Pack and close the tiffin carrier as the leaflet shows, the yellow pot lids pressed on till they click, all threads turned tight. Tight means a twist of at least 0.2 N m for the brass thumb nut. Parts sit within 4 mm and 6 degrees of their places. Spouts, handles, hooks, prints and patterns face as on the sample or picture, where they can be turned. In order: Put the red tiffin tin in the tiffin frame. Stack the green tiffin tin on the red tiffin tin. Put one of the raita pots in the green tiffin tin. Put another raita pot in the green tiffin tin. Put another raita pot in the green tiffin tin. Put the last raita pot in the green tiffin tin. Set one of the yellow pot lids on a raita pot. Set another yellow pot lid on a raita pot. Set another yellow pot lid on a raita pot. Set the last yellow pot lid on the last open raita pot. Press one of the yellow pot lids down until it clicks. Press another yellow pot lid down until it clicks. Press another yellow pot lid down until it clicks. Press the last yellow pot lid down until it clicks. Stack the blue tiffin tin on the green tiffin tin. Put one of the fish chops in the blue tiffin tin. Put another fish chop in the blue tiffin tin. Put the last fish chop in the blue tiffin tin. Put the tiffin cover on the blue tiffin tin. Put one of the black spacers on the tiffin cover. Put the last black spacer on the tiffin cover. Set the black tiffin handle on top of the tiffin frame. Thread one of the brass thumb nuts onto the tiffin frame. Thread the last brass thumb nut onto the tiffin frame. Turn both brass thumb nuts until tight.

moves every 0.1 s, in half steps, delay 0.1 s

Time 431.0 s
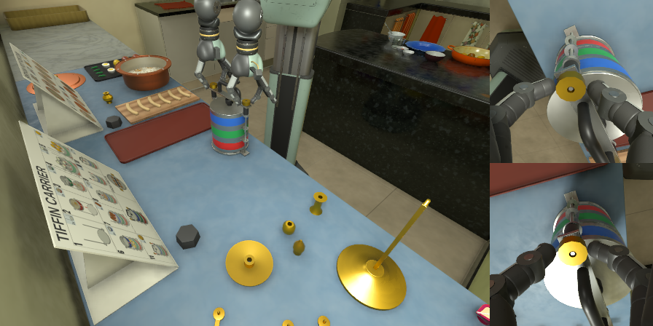C542 R477589462500600500582500557029t500476645i523587642m500522646r477587641e435487515 L504589432500600500406500465028t500524645i523413641m500478645r477415643e572485448

R502498504500402500500r500509493e512486493 L503498501500398500500i500494496r500490493
R501498502500440500500i500508494 L502498504499398498500i500491493r500486489
R501498502500480500500i500505495r500504496 L504498503499404498500i500491492
L503500501500442500500i500492493
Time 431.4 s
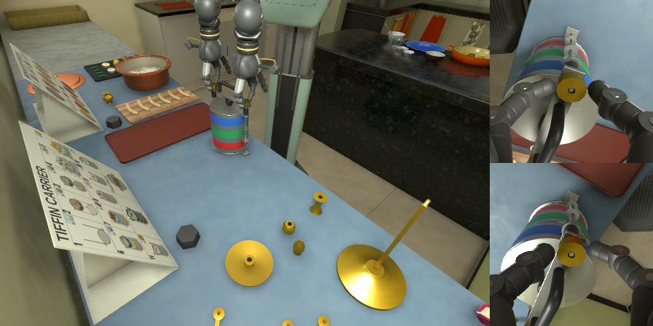C542 R477588462500600500530500595030t500475645i523599632m500523646r477599632e436484515 L505589432500600500458500409030t500525645i523406636m500477646r477408638e574491445

Ri500502498r500502499 L501500502500480500500i500493494r500495496
Ri500502498 Li500495495
R504498503r500501500
Rt500501500i500503497m500499500 Lt500499500i500498498m500501500r500495495
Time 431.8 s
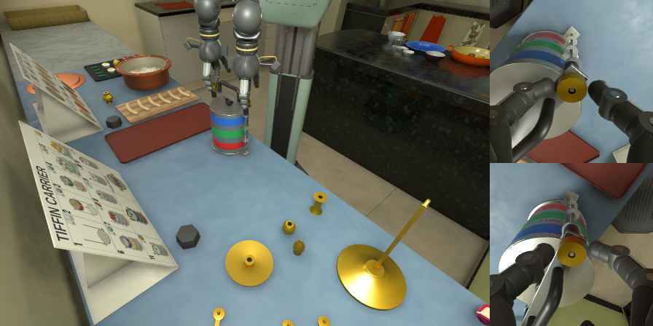C542 R477589462500600500529500596030t500475645i523599632m500523646r477603629e436484515 L504589432500600500483500401030t500525645i523399631m500477646r477403634e574493445

Rt500504500m500496500 L504496503t500496500m500504500
R505498502498502501500 L505496502
Rt500504500i500504496m500496500 Lt500496500m500504500r500496496
Rt500502500m500496500 Lt500501500m500505500
